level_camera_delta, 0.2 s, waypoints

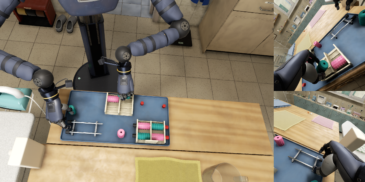R -223 826 246, 35 94 -1, -4 0 -100, 32, tips 15 14 124, 15 79 125, 6 44 74, -10 40 66, -21 39 60. L 17 846 390, 16 99 0, 3 0 100, 18, tips 15 -23 124, 15 -67 126, 7 -44 63, -10 -42 57, -22 -42 52. Camera 937, 9 89 44, 100 -10 0

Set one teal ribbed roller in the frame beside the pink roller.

R500501500500500501501t500500500i500500500m500500500l500500501 L511503500503503493485t501482495i502516495m500500499r499499499l500500499
